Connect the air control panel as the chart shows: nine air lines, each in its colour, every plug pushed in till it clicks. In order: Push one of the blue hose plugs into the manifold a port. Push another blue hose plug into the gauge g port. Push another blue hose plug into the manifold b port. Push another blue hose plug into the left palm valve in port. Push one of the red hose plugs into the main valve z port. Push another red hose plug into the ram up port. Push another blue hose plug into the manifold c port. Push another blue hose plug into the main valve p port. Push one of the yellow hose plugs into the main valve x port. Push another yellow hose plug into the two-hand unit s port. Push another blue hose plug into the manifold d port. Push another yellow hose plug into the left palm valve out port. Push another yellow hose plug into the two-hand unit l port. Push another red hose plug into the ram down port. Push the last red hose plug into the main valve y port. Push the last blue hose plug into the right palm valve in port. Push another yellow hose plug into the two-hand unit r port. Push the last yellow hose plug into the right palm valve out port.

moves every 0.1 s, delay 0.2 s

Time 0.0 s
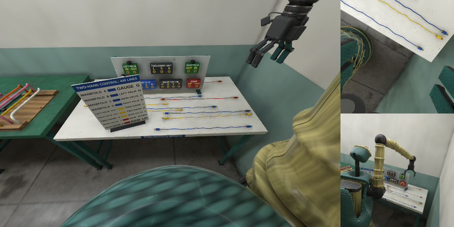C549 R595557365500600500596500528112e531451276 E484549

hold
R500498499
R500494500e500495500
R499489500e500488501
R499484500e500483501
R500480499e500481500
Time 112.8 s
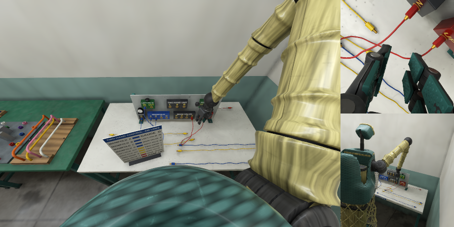C549 R554671379494599511585499553030e588500349 E484549

R477506479499483499500
R478510479499482499500
R479513481499482499500
R480517482499482499500
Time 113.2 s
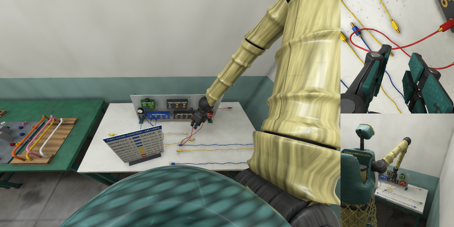C549 R544673369492599508567499574030e584503353 E484549

R482520483499482500500
R484522485499482500500e493524517
R486523487499482499500e492525517
R487524487500483499500e490526517
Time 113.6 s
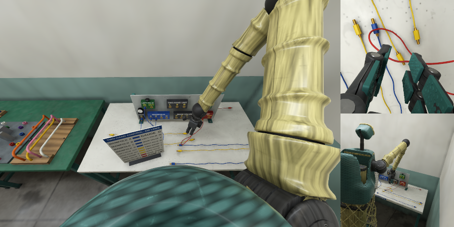C549 R535681361492600504543500590030e579512360 E484549

R487525488500483499500e487527517
R488525489500483499500
R490522491500485500500
R493518493500487500500
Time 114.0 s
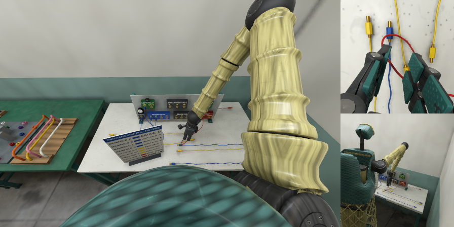C549 R530693356493600502518500598030e573524368 E484549

R496515495500491500500
R497512497500495500500
R499507499500497500500
R500503499
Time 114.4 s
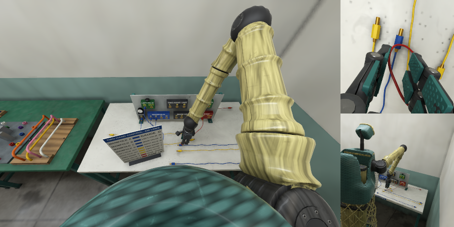C549 R527701353493600500501500600030e569531371 E484549

hold
hold
hold
R491501500500500500496e493502502
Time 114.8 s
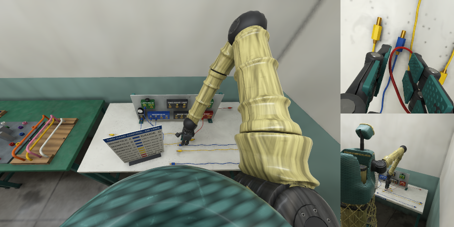C549 R527702353493600500499500600030e568532372 E484549

R481502500e484503503
R474502500e477505503
R472504499e475507504
R477512498e482516507
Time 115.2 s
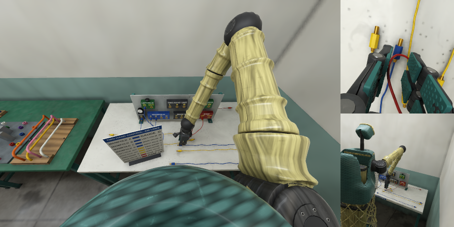C549 R520703353493600500499500600026e562533373 E484549

R486521499e492525509
R494526500e501530509
R501525500e508528508
R510516500e516519504
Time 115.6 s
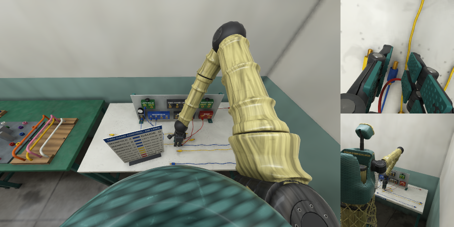C549 R513711352493600500499500600026e556542376 E484549

R519507499e524508501
R525502499e526504498
R527502500500500500500e526501498
R522502500e520501498
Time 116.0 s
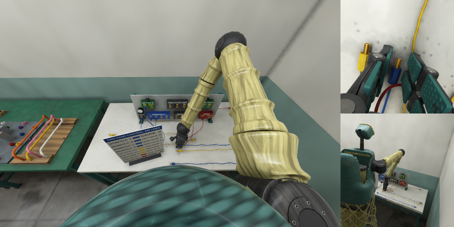C549 R520715353493600500499500600026e565547377 E484549

R515502500e513502498
R508502500e506501499
R503502500e501501500
Re499500501
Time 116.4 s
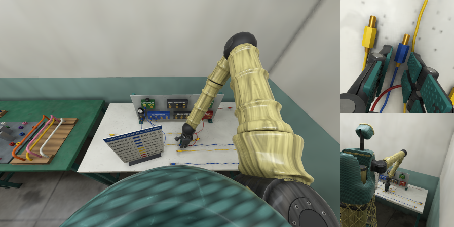C549 R526715353493600501498499600026e572547376 E484549

hold
hold
hold
R500501500
R500501500499500500474
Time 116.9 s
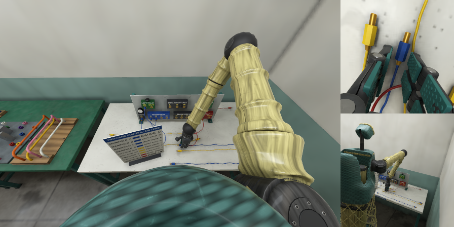C549 R527715353493600501498499600026e572547376 E484549

hold
hold
R499500500
hold
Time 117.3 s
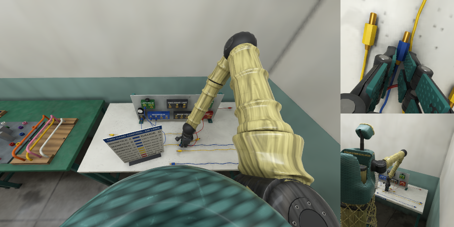C549 R527715353493600500498500600014e571547376 E484549

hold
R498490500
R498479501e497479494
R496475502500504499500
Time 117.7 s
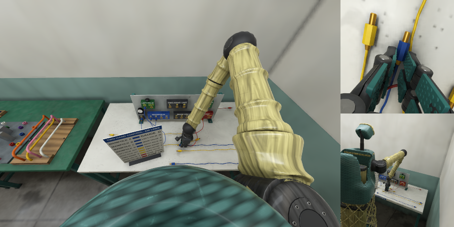C549 R526714353493600500498500600014e570545376 E484549

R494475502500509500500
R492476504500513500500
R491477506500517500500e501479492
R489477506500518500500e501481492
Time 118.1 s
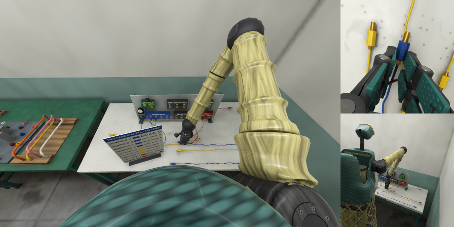C549 R524703354493600501511500599015e570534372 E484549

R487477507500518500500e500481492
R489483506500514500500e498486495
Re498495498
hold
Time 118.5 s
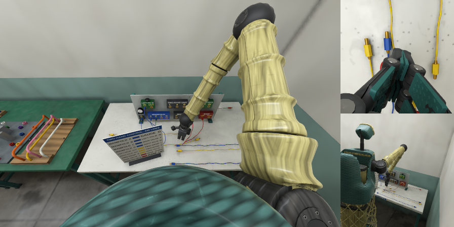C549 R519693357494600503536500593000e570526369 E484549

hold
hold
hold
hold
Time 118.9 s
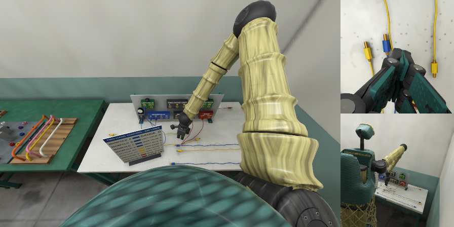C549 R519693357494600503536500593000e569526369 E484549

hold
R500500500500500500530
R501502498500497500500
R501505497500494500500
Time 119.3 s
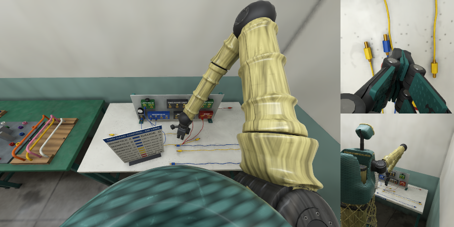C549 R519693357494600503536500593000e570526369 E484549

R502508495500490500500
R503510494500488500500
R503511493500487500500
R503511494500487500500e495509504
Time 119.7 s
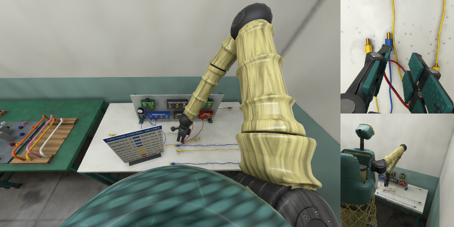C549 R520697355493600502523500597030e568528370 E484549

R502509495500489500500e496508504
R502507495500491500500e497507503
R502505496500493500500e498505502
R501504497500496500500e499504501
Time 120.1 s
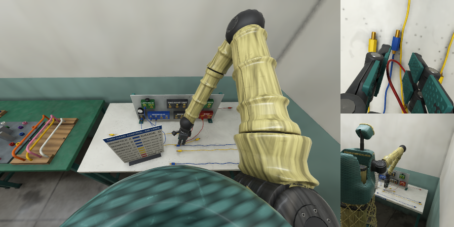C549 R521701353493600500506500600030e565532372 E484549

Re499501501
hold
hold
hold
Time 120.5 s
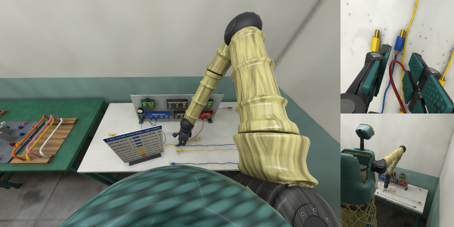C549 R522702352493600500502500600030e565533372 E484549

R490502499500499498494
R481506499500498497500e465504503
R478514499500499497500e468513506
R482521498500499497500e475521508
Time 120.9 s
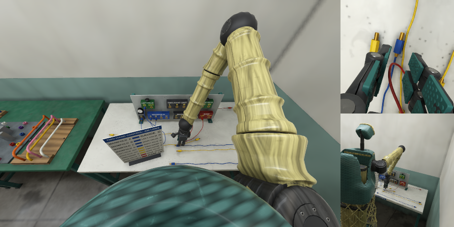C549 R517703352495600500501500600024e557533373 E484549

R492525500e490526509
R501525500e503528508
R511516500
R519507499
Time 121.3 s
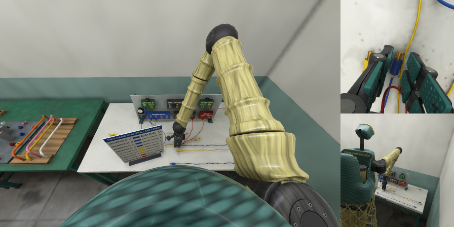C549 R513714352498600500500500600024e551544377 E484549

R519501499
R515500499
R508501500
hold
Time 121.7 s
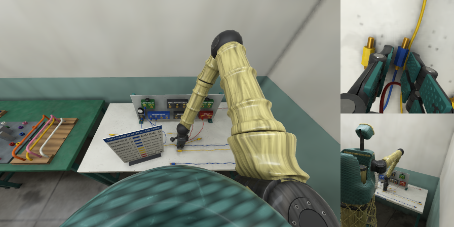C549 R521715352497600500500500600024e558546377 E484549

hold
hold
R500500500500500500490
R500500500500500500490
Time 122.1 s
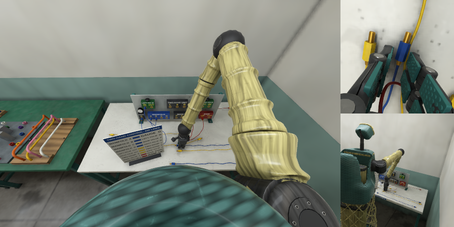C549 R521715352497600500500500600024e559546377 E484549

R500501500500500500490
R500500500500500500493
R500500500500500500493
R500500500500500500493
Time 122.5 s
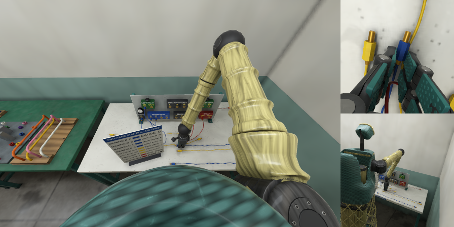C549 R521715352497600500500500600014e560546377 E484549

hold
hold
R494494500
R489489500e489487498
R482488500e482488497
